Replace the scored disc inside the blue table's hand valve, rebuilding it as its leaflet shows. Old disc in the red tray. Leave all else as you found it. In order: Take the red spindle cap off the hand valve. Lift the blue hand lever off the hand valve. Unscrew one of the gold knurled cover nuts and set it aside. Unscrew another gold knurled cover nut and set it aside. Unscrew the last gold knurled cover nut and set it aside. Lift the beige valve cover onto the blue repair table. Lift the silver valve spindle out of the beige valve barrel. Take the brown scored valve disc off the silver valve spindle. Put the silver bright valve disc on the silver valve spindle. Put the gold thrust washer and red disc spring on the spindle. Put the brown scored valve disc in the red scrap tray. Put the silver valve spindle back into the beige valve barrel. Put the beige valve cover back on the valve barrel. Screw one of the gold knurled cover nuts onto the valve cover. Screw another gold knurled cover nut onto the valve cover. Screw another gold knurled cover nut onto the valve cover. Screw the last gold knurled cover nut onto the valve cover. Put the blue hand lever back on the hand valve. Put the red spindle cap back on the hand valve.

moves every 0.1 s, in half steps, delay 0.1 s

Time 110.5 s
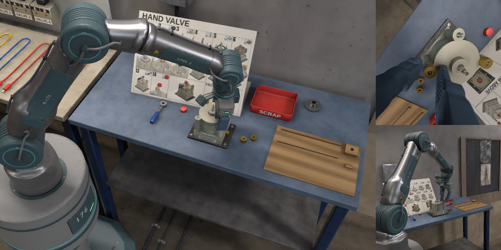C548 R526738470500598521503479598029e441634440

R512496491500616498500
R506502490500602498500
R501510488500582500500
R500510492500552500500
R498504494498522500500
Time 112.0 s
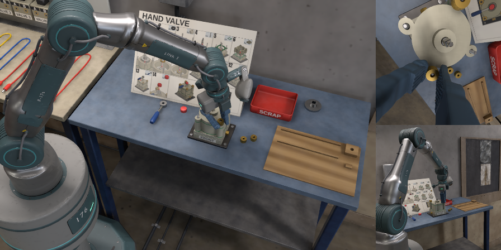C548 R529740468518598511583479552019e436631441

R488498509502384498500
R486498507502378498500
R486498503502378498500
R486498501502378500500
R486498499502378500500
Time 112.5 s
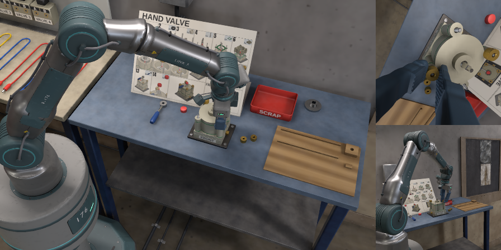C548 R526740469500598520500480598019e441634440

R488498495502378500500
R490498492502378500500
R492498490502378500500
R493498488502378500500
R495498488502378502500
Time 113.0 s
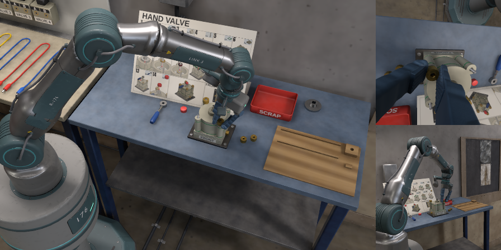C548 R523740468482598509413480545019e448640443

R497498488502378502500
R501498488500380500500
R503498488500380500500
R506498490500378502500
R508498490500378502500
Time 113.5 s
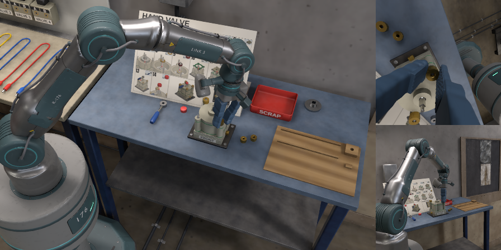C548 R524740465484598488420480444019e448641448

R506498494500404500500
R502498496498452500500
hold
R498498498500498500500
hold
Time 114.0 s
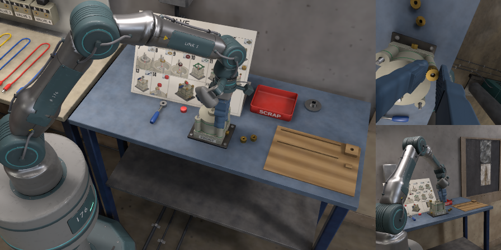C548 R525740463494598481470480407019e445639449

hold
hold
R498498498498500500510
hold
hold
hold
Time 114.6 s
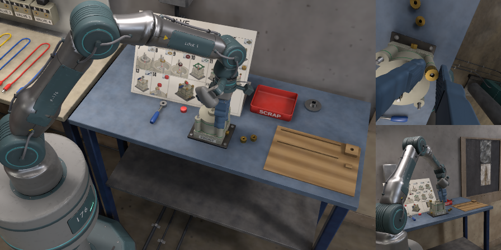C548 R525739463494598480471479407027e445639449

R496498500500510500500
R492492498500524500500
R490488498500552500500
R486490503500588500500
R486494509500614500500
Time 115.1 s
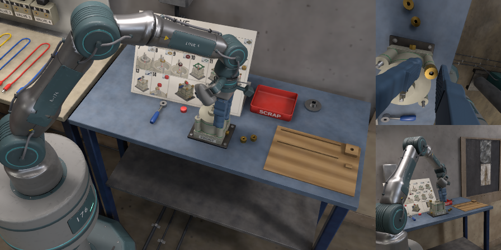C548 R524739463491598482454479414029e446639448

R488496511500622500500
R491496512502622500500
R493496514502620500500
R497496516502620500500
R501496516502622500500
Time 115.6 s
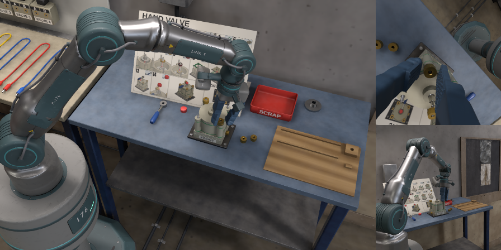C548 R522738466480598499402480499029e448640445

R505498514500622500500
R509498512500622500500
R510496510502622500500
R512496505502622498500
R512496501500622498500
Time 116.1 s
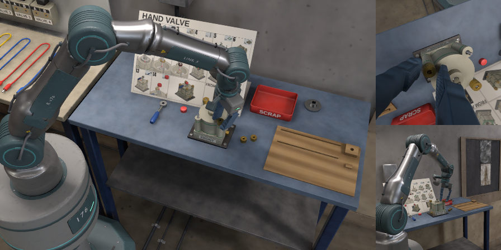C548 R524738470490598518455479587029e444636441

R514496499500620500500
R514496495500620500500
R512498491500618500500
R508500490500608498500
R504506490500588498500
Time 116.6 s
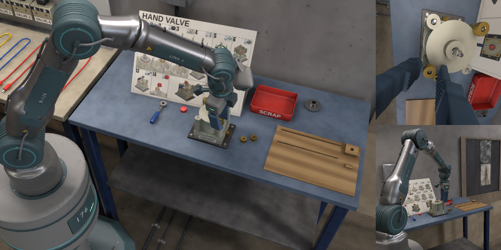C548 R528738469512598517557479579029e437631441

R500510492500562498500
R498506494500530500500
hold
hold
hold
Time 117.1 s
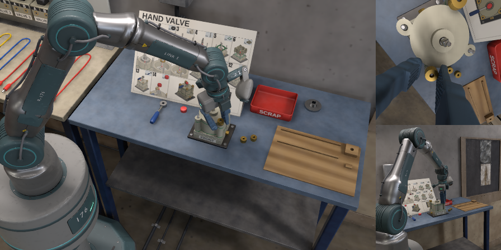C548 R529740468518598510587479545029e435630442

R498498498498500500471
hold
hold
R498496500502500498500
R498496502502480498500
R494496506500438500500
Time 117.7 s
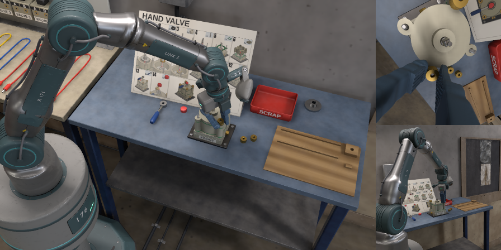C548 R529740468518598510587479545019e435630442

R492496508500404500500
R488496509502386498500
R488496507502382498500
R486496505502380498500
R486494501502380498500
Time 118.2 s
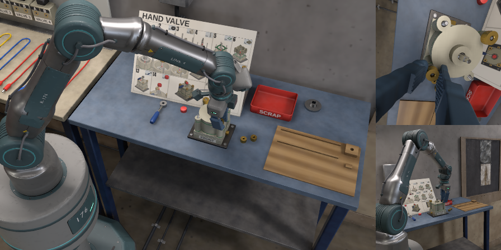C548 R527740469505598519527480594019e440633440

R486494499502378500500
R488494495502378500500
R488494493502380500500
R490494490502380500500
R491494488502380500500
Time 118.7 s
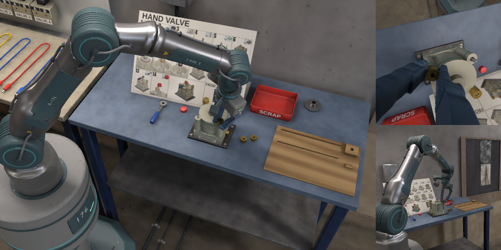C548 R524740468485598513429480568019e447639442

R493496488502378500500
R497496488500380500500
R499496486500380500500
R501496488500380500500
R503496488498380500500
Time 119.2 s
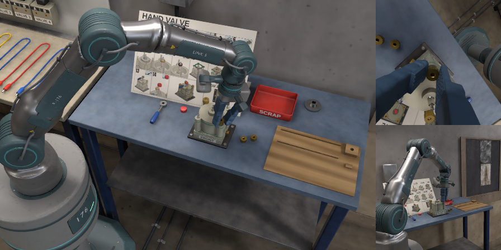C548 R523740465481598494408480468018e449642446

R506496490498380498500
R506494492498394498500
R502492494500438500500
R498488496
R498482498
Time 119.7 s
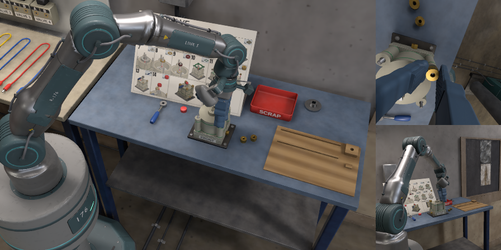C548 R525739463494598480470480407018e445639449

R498476498
R496472498
R500468502500512500500
R511468516500544500500
R526474531500576500500
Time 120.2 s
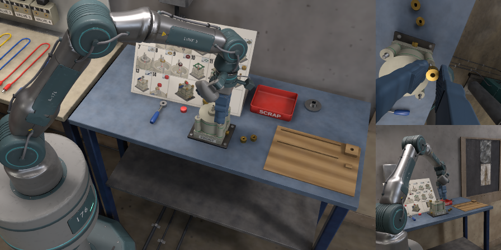C548 R525733463493598481468480407018e444638448

R540488544500596500500
R547496552500602500500
R549504556500604500500
R549514556502606500500
R546532550502606498500
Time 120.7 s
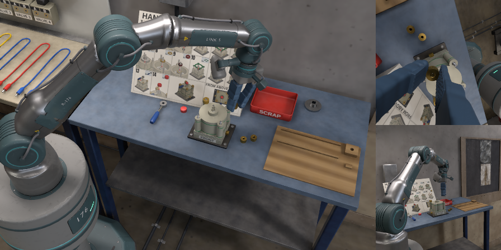C548 R536731475481598491411479461018e458652453

R540546544502606498500
R532558537502606498500
R525566529502608498500
R521572519502608498500
R517572513502604498500
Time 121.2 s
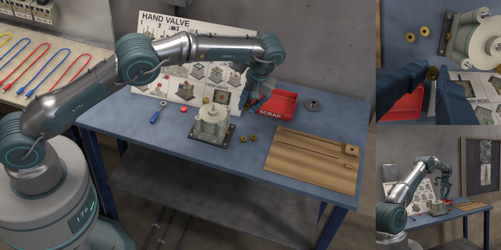C548 R546744486482598510417479551018e467664453

R510562508502592498500
R506552506502572498500
R502544502500540498500
R500538498
R498528498
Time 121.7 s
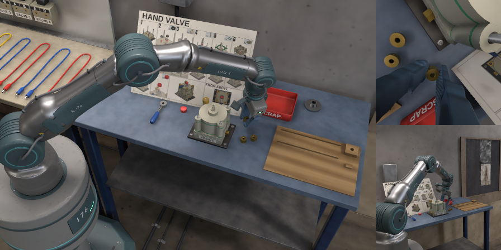C548 R549760489493598520470479593018e467664452

R498516498
hold
hold
hold
R498498498500500500510
hold
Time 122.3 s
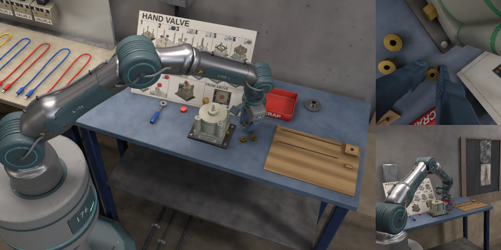C548 R549765489494598520470479593018e468665452

hold
hold
hold
hold
R498496498
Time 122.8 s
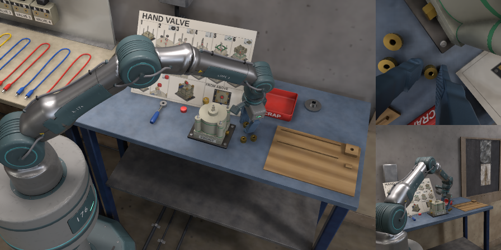C548 R549764489494598520470479593027e468665452

R496478500
R496456500500510500500
R498432502500544498500
R502420502500578500500
R502410500500600500500
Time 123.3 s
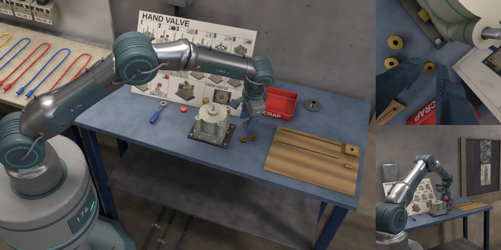C548 R549757489496598520482480596029e465660452

R498406498500606500500
R490404496500608500500
R476414495500610500500
R454436496500610500500
R430458497500610500500
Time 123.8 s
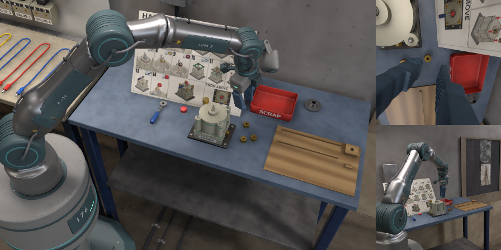C548 R548734489514598515568479570028e451644451

R414480498498610500500
R408492496498610500500
R404498497498610500500
R410504496500606502500
R436524497500594502500
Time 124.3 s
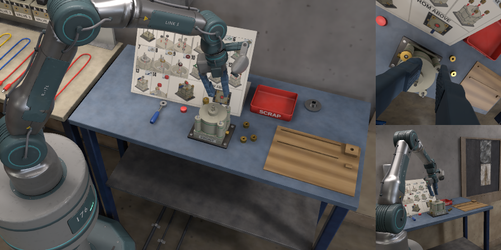C548 R527728488521598497596478481028e432631452

R464542496498574502500
R484546497498542502500
R492538498
R494526498
R496516500
